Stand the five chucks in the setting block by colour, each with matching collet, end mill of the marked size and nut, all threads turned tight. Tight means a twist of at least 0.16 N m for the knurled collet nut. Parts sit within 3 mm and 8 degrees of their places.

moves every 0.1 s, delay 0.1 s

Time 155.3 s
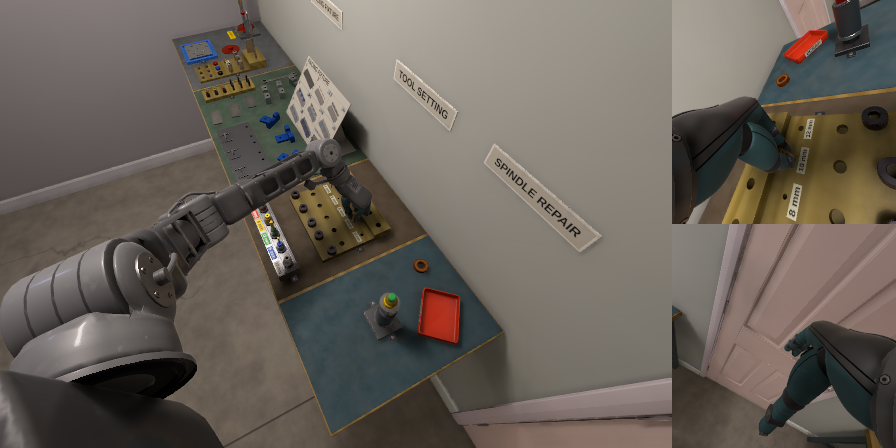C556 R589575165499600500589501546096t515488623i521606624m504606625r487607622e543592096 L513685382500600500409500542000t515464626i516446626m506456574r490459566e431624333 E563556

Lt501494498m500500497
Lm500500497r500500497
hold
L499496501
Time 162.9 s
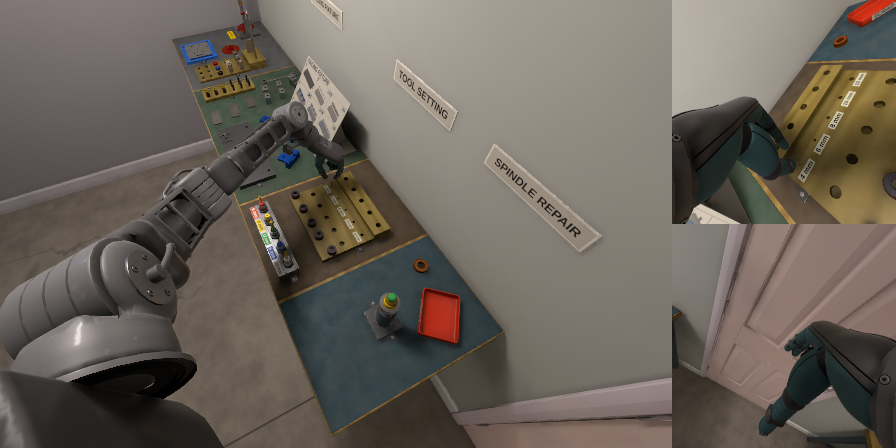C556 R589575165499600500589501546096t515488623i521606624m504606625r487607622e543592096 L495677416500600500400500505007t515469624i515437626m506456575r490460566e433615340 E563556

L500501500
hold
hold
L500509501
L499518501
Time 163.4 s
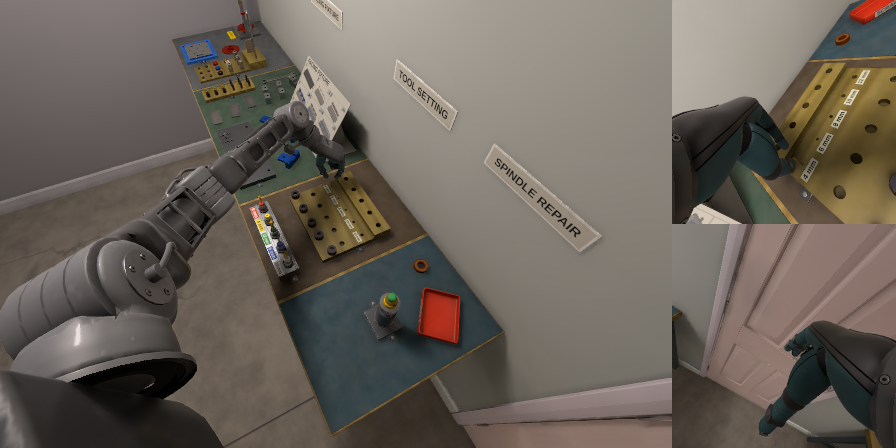C556 R589575165499600500589501546096t515488623i521606624m504606625r487607622e543592096 L495677416500600500400500505007t515469624i515437626m506456575r490460566e436615341 E563556

L500521500
L500517500t500496500i501506500
L500511500
L500506500i501507499
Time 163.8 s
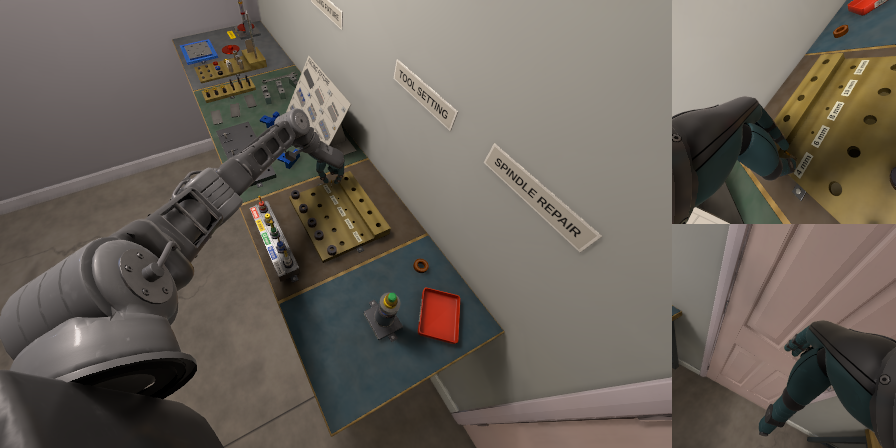C556 R589575165499600500589501546096t515488623i521606624m504606625r487607622e543592096 L495684416500600500400500505006t515468624i516438626m506456575r490460566e439616341 E563556

Lt499496500i500506499
Li500505500
Lt500497500
Lt500496500i500503500
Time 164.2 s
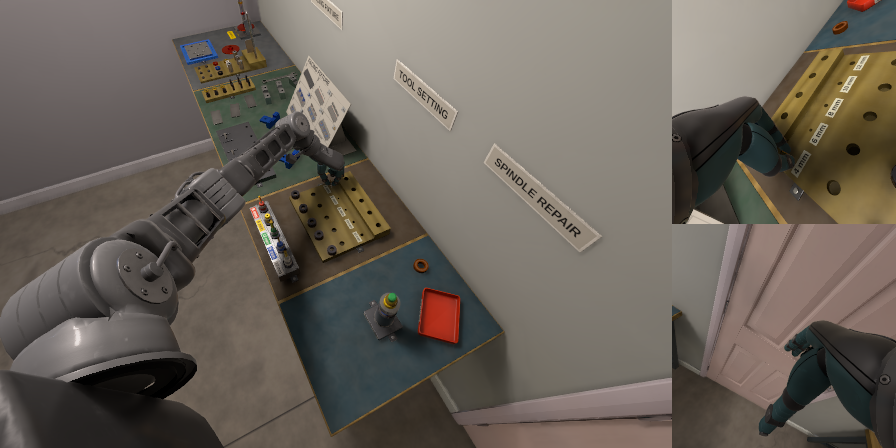C556 R589575165499600500589501546096t515488623i521606624m504606625r487607622e543592096 L495686416500600500400500505000t515463624i516446626m506456575r490460566e440616341 E563556

Lt500499500
Lt501497499i501506498m500500498r500500498
Lm500500497r500500497
Lt501494498i501506498m500500497
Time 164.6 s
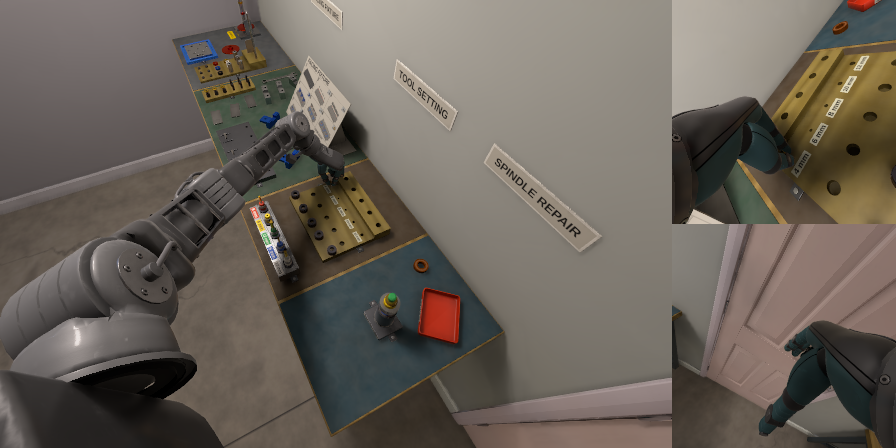C556 R589575165499600500589501546096t515488623i521606624m504606625r487607622e543592096 L495685416500600500400500505000t515463625i516448626m506456574r490460566e440616341 E563556

Lm500500497r500500497
L500496500m500500497
L500488500t500495499m500500497r500499498
L495479497
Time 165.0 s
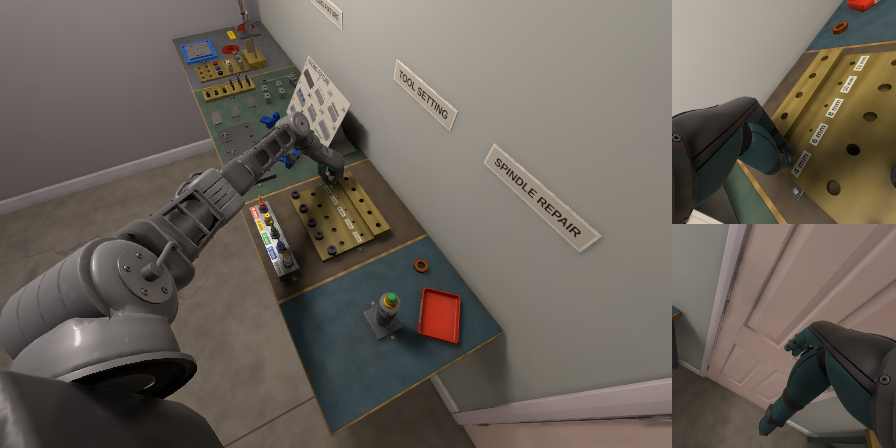C556 R589575165499600500589501546096t515488623i521606624m504606625r487607622e543592096 L495685416500600500400500505000t515462624i516448626m507456570r490459562e439616341 E563556

L487473491
L478473481e455504487
L469476474e451508479
L463480470e450508474
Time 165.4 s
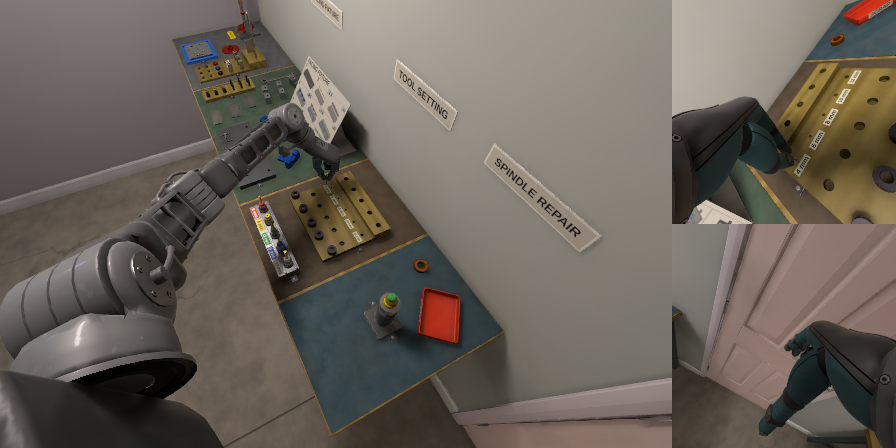C556 R589575165499600500589501546096t515488623i521606624m504606625r487607622e543592096 L489674411500600501400500505000t515462624i517448626m507456568r490459561e422617336 E563556

L460481468e452506472
L460480468
L460480468
L461484468
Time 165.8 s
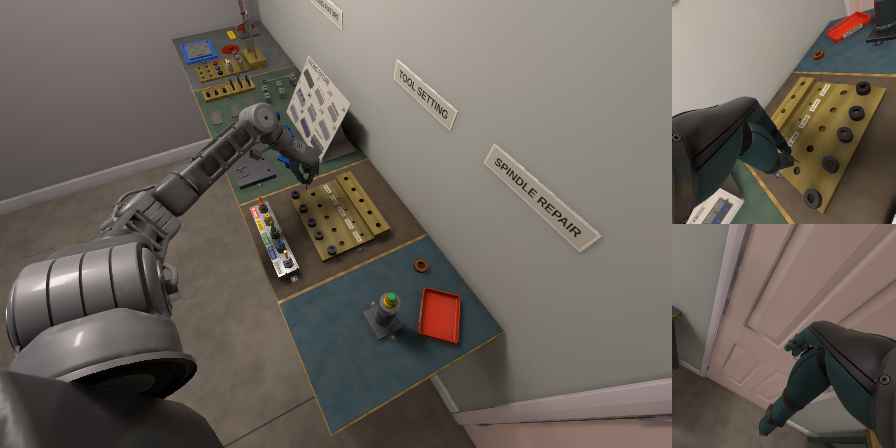C556 R589575165499600500589501546096t515488623i521606624m504606625r487607622e543592096 L476667400500600501400500505000t515462624i517448626m507456568r490459561e408619327 E563556

L460491467
L461499468
L464506471
L471508476
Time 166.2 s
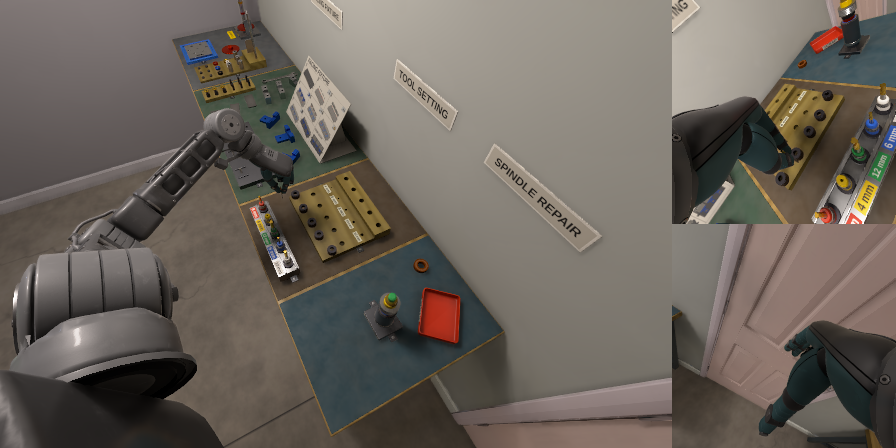C556 R589575165499600500589501546096t515488623i521606624m504606625r487607622e543592096 L458663385500600500400500505000t515462624i517448626m507456568r490459561e394622309 E563556

L478508482
L487505489
L494502495
hold
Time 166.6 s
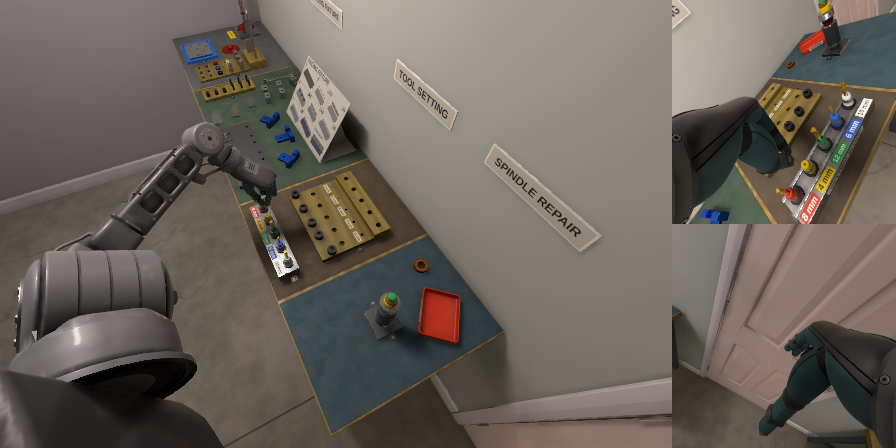C556 R589575165499600500589501546096t515488623i521606624m504606625r487607622e543592096 L450665379500600500400500505000t515462624i517448626m507456568r490459561e391623302 E563556

hold
hold
L501502501
L501504500
L502505500
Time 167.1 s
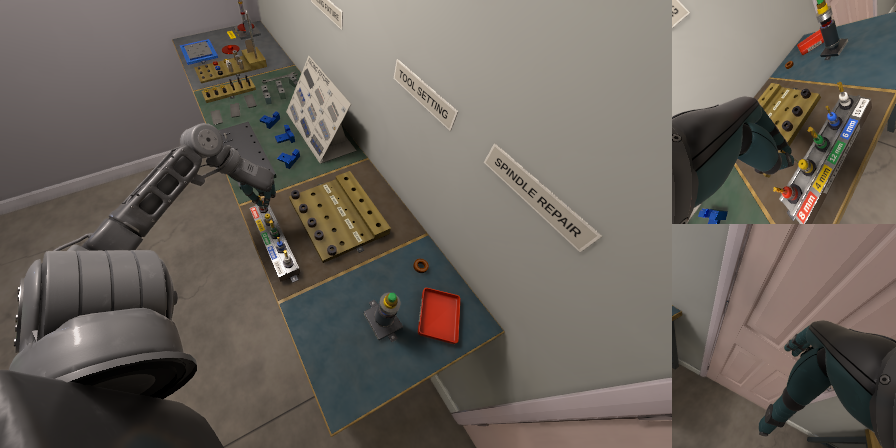C556 R589575165499600500589501546096t515488623i521606624m504606625r487607622e543592096 L450666379500600500400500505000t515462624i517448626m507456568r490459561e391623302 E563556

L501506499
L501506500t502494498
L500506500
L501506500
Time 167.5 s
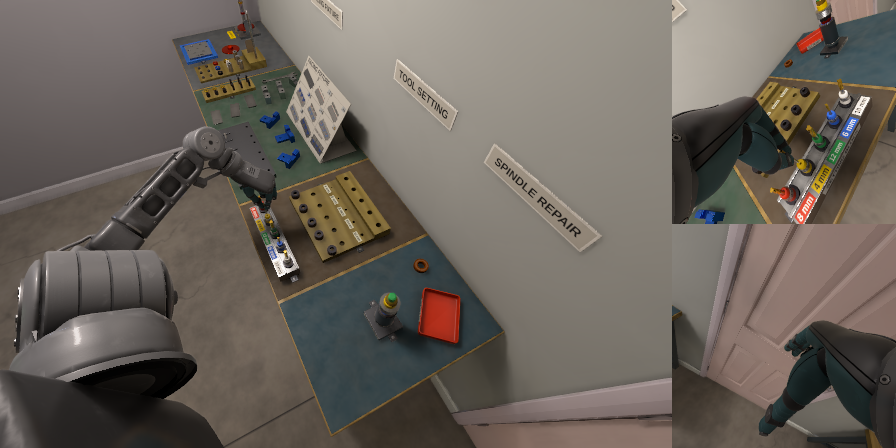C556 R589575165499600500589501546096t515488623i521606624m504606625r487607622e543592096 L451668378500600500400500505000t515462624i517448626m507456568r490459561e391623302 E563556

L500506500
L500506500
L500506500
L500507500
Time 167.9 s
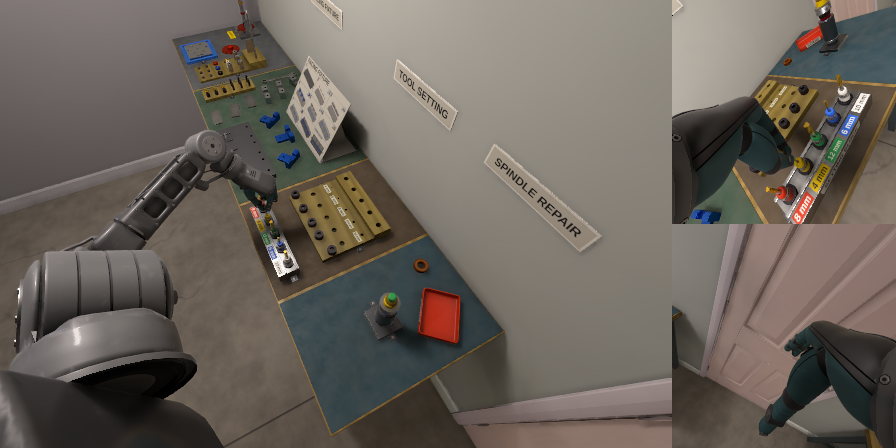C556 R589575165499600500589501546096t515488623i521606624m504606625r487607622e543592096 L451670378500600500400500505000t515462624i516448626m507456568r490459561e392624302 E563556

L500507500
L499506500
L499506500
L499506500
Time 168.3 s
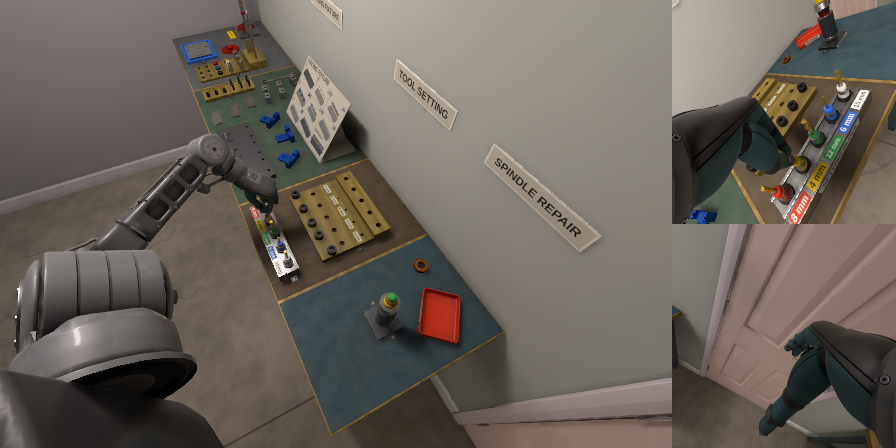C556 R589575165499600500589501546096t515488623i521606624m504606625r487607622e543592096 L451673378500600500400500505000t515462624i516448626m507456568r490459561e392624302 E563556

L500505500
L500504500
L500504500
L500504500
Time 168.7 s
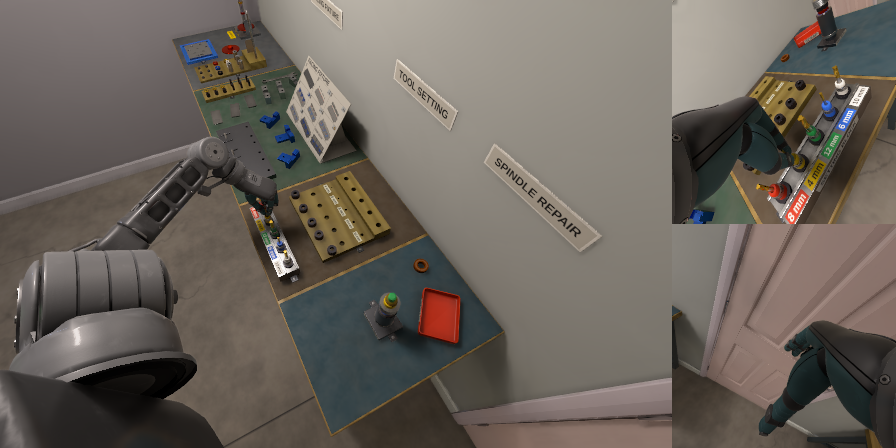C556 R589575165499600500589501546096t515488623i521606624m504606625r487607622e543592096 L450675378500600500400500505000t515462624i516448626m507456568r490459561e393625301 E563556

L500503500
L500502500t500495499
hold
hold
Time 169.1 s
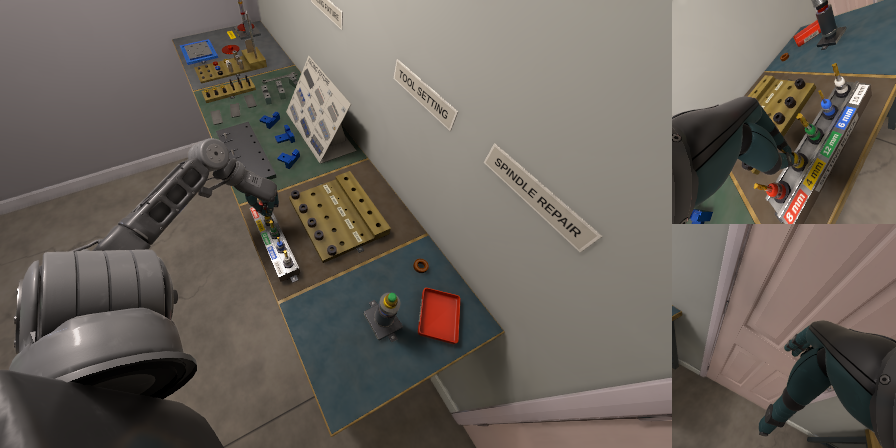C556 R589575165499600500589501546096t515488623i521606624m504606625r487607622e543592096 L450676379500600500400500505000t515462624i516448626m507456568r490459561e393625301 E563556

L500500500
hold
hold
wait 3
Lt500496499i500502500
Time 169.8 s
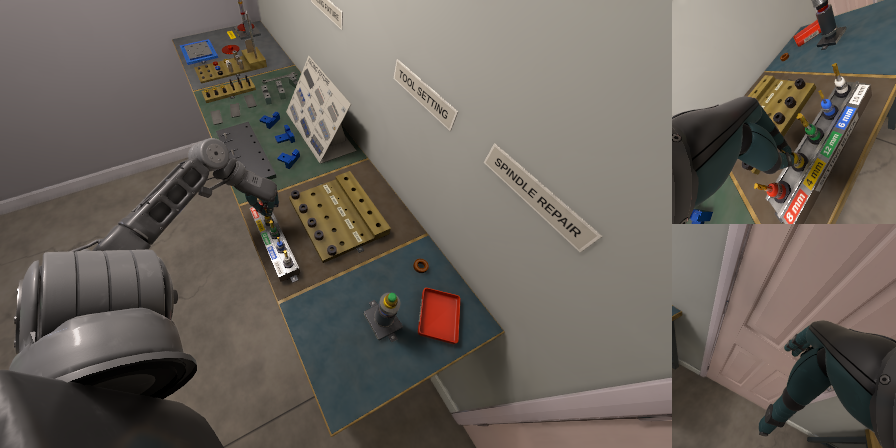C556 R589575165499600500589501546096t515488623i521606624m504606625r487607622e543592096 L450676379500600500400500505000t515462625i516448626m507456568r490459561e393625301 E563556

Lt500507501i499489502m499501511
Lt500525503i500469503m498493534r500501501
Lt499537501i504458501m499458553r500501503
Lt501539498i504458497m500444544r500501505
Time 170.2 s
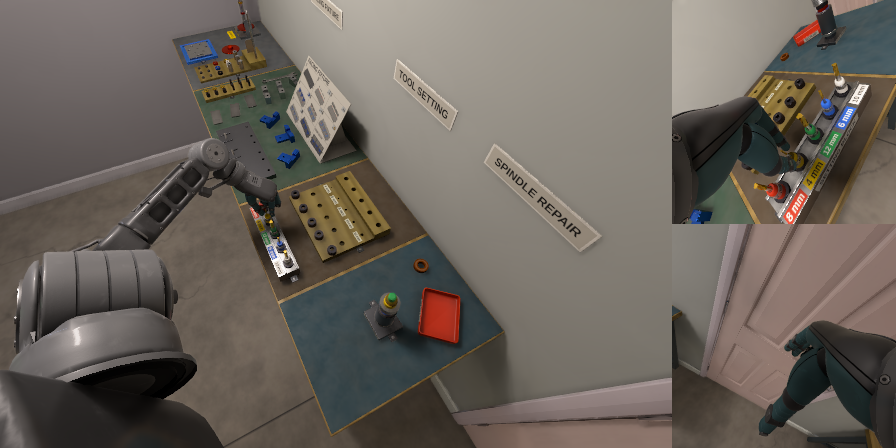C556 R589575165499600500589501546096t515488623i521606624m504606625r487607622e543592096 L450676379500600500400500505033t515483627i517422629m505449604r490459562e393625301 E563556

Lt501527497i505478497m500452522
Lt501516497i505487497m502476503
Lt500508498i504491498m501486500
hold
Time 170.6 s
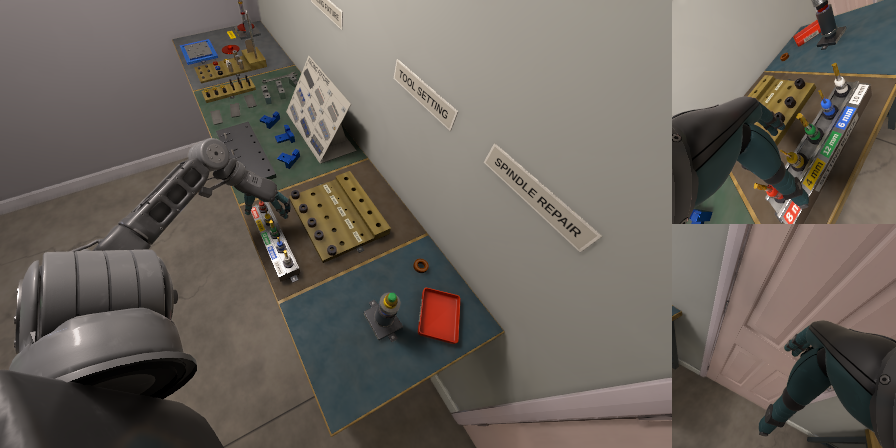C556 R589575165499600500589501546096t515488623i521606624m504606625r487607622e543592096 L450676379500600500400500505096t515511624i523397625m506399625r490460566e393625301 E563556

hold
L500491500t500488501i500512500m500511499
L502482501500499500500t500489501
L511475506500498500500t500486501i500511500m500511500
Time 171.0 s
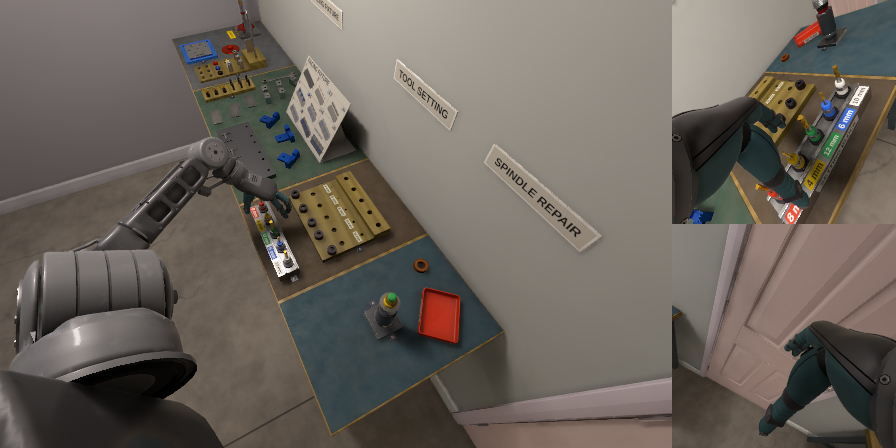C556 R589575165499600500589501546096t515488623i521606624m504606625r487607622e543592096 L450674378500600500400500505089t515506624i524403626m506400625r490460566e393625301 E563556

L523478513500497500500t500488500i500511500m500513500
L534495520500495500500t500487500i500513500m500512500
L539516523500494500500t500488500i500511500m500512500
L538530521500494500500t500489500i500511500m500512500
